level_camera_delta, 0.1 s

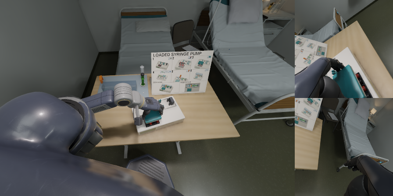R 557 336 41, 0 100 0, 44 0 90, 96, tips 15 -12 123, 21 106 124, 4 106 125, -13 107 122, -28 104 102. L 24 506 252, 0 100 0, -95 0 -31, 83, tips 16 2 126, 24 -96 126, 6 -96 125, -10 -43 56, -22 -42 51. Base. Head 26 54. Camera 1495, 0 81 59, 100 0 0

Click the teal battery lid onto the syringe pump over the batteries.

R500500500 L502525496500501500485t502454497i499525501m499524497r500500500l500500500 B500500500
